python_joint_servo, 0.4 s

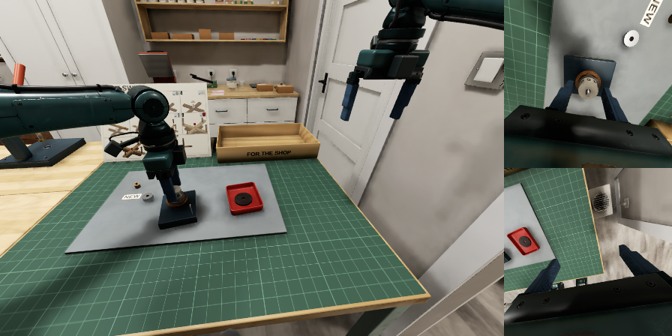R joints 138 39 -124 69 -57 103 -157, 501 -316 259, 1 0 -100, 0 -100 0, 110. L joints 115 32 -110 90 111 -84 147, 496 150 85, 0 -1 -100, 100 7 0, 53. Torso joints 293. Base. Camera 118 -9 381, 83 -8 -54, -10 -99 0
right.servo_j([2.410, 0.684, -2.156, 1.199, -0.998, 1.795, -2.748])
right.gripper.move(0.110)
left.servo_j([2.005, 0.565, -1.923, 1.572, 1.936, -1.460, 2.568])
left.gripper.move(0.053)
torso.move(0.293)
base.move(0.000, 0.000, 0.000)

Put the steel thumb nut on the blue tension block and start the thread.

right.servo_j([2.410, 0.683, -2.156, 1.197, -0.998, 1.796, -2.749])
left.servo_j([2.066, 0.571, -1.888, 1.463, 1.988, -1.579, 2.486])
